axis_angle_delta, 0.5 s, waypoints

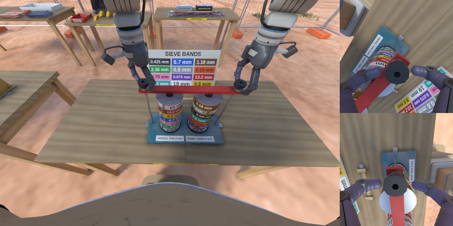R 419 -239 279, -1 0 -100, -99 11 1, 50, tips 0 -33 131, 0 34 132. L 418 100 279, 0 -1 -100, 75 66 -1, 50, tips 0 33 131, 0 -33 132. Base. Camera 98 1 548, 59 1 -80, 2 -100 0

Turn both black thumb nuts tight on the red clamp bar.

right position: 0.0 -0.1 0.0; rotation: 0.00 0.00 1.00 41.7; gripper: 5.0; thumb: 0.0 0.0 0.1; index: 0.0 0.0 0.0
left position: 0.0 0.1 -0.1; rotation: 0.01 0.00 1.00 42.7; gripper: 5.0; thumb: 0.0 0.0 0.1; index: 0.0 0.0 -0.1
base: 0.0 0.0 0.0
